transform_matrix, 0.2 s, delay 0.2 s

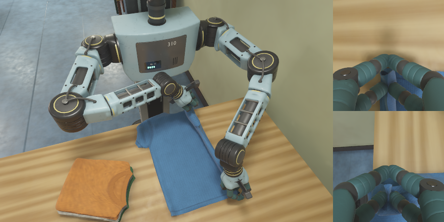R 253 98 937, -8 61 -78, 99 0 -11, 0, tips 19 -4 131, 19 5 133, -19 7 132, -19 -8 133. L 631 129 857, 38 21 -90, 0 -97 -23, 0, tips 19 4 131, 19 -5 133, -19 -8 129, -19 7 128. Base. Camera 711 -173 1567, -57 19 -80, 30 95 1
right matrix: 0.066 0.994 -0.084 0.253 0.789 0.000 0.614 0.098 0.611 -0.107 -0.785 0.937; gripper: 0.000; thumb: 0.019 -0.004 0.131; index: 0.019 0.005 0.133; middle: -0.019 0.007 0.132; ring: -0.019 -0.008 0.133
left matrix: 0.927 0.004 0.376 0.631 -0.083 -0.973 0.214 0.129 0.367 -0.229 -0.902 0.857; gripper: 0.000; thumb: 0.019 0.004 0.131; index: 0.019 -0.005 0.133; middle: -0.019 -0.008 0.129; ring: -0.019 0.007 0.128
base: 0.000 0.000 0.000

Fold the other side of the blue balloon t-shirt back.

right matrix: 0.083 0.991 -0.106 0.254 0.782 0.001 0.623 0.064 0.618 -0.134 -0.775 0.904; thumb: 0.019 0.025 0.112; index: 0.019 -0.037 0.098; middle: -0.019 -0.034 0.099; ring: -0.019 0.034 0.099
left matrix: 0.927 0.003 0.375 0.631 -0.107 -0.956 0.272 0.117 0.359 -0.292 -0.886 0.850; thumb: 0.019 -0.023 0.112; index: 0.019 0.036 0.098; middle: -0.019 0.024 0.105; ring: -0.019 -0.024 0.106
